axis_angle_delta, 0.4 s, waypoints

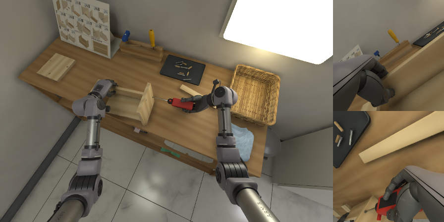R 586 -85 854, 13 99 -3, 7 -4 -100, 22, tips -3 23 122, 21 47 118, 5 73 124, -14 78 121, -33 72 109. L 658 289 836, 42 -12 -90, -87 23 -43, 9, tips 15 -37 123, 22 -62 126, 5 -61 127, -12 -64 121, -30 -56 109. Base. Head 0 66. Camera 220 0 1528, 41 0 -91, 0 -100 0

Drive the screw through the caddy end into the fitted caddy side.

right position: 0.0 0.8 0.0; rotation: 0.19 0.97 -0.17 2.5; gripper: 0.7; thumb: 2.3 4.5 -1.8; index: 0.0 0.0 0.0; middle: 0.0 -2.1 -0.7; ring: 0.1 -0.7 -0.1; little: 0.5 -0.4 0.0
left position: 0.0 -0.5 0.0; rotation: -0.35 -0.94 0.04 1.9; gripper: 0.0; thumb: 0.9 -3.7 -2.0; index: -0.2 2.6 -1.2; middle: 0.0 2.2 -1.3; ring: 0.1 1.1 -0.5; little: 0.0 0.0 0.0
base: 0.0 0.0 0.0
